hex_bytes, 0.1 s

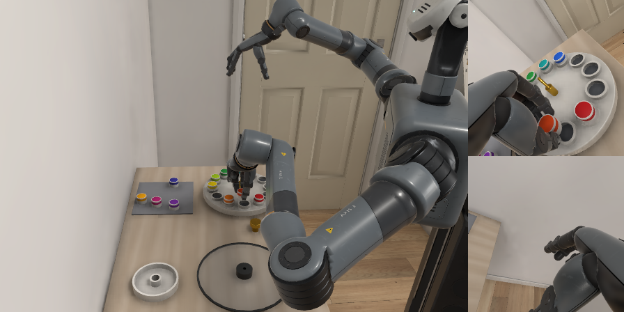R 57 348 1224, 0 100 0, -95 0 30, 96, tips 17 -13 122, 29 106 124, 6 107 125, -18 107 121. L 46 595 922, -2 100 1, 25 1 -97, 21, tips 17 -29 123, 25 -66 125, 6 -65 124, -14 -42 56. Base. Camera 666, 2 47 88, 100 -4 0

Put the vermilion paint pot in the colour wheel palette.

80080080080080080000080080080080080080080080080080080080080A7FF81A7FE803813F06800800800800800800800800800800800800800800800
